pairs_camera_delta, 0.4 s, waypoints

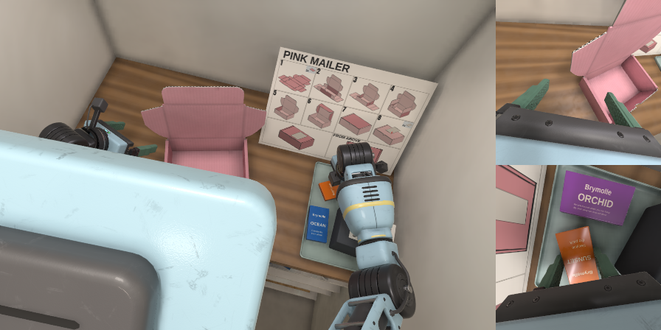R 277 64 990, 11 40 91, 27 87 -41, 55. L -290 -72 863, 39 -15 91, 81 53 -26, 105. Base. Camera 915, 6 -44 -90

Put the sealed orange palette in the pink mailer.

R: position x=+2 y=-13 z=-27 rotation rx=+0.1 ry=+0.1 rz=-0.1 grip=-10 | L: position x=+0 y=+0 z=+0 rotation rx=+0.0 ry=-0.7 rz=-0.5 | base forward=+0 left=+0 turn_left=+0.0
